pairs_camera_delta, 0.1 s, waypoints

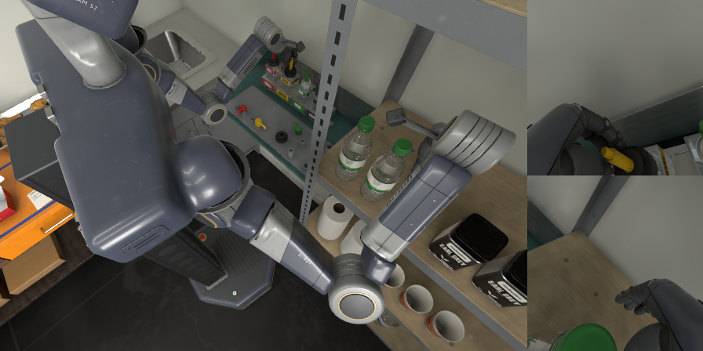R 347 -34 580, 7 49 87, 58 -73 36, 96, tips 15 -12 123, 21 106 124, 4 106 125, -13 107 122, -28 104 102. L 98 -428 1031, 7 47 88, -51 78 -37, 0, tips 6 -55 118, 24 -64 126, 7 -59 127, -10 -40 64, -21 -40 58. Base. Camera 1744, -7 -48 -87

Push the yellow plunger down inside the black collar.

R: position x=+2 y=+1 z=-1 rotation rx=+0.1 ry=+0.2 rz=+0.3 | L: position x=+4 y=+11 z=+3 rotation rx=-1.0 ry=+0.1 rz=+0.8 grip=+1 thumb thumb_x=+12 thumb_y=-17 thumb_z=-9 index index_x=-3 index_y=+19 index_z=-7 middle middle_x=-2 middle_y=+20 middle_z=-11 ring ring_x=+0 ring_y=+0 ring_z=+0 little little_x=+1 little_y=+1 little_z=-2 | base forward=+0 left=+0 turn_left=+0.0
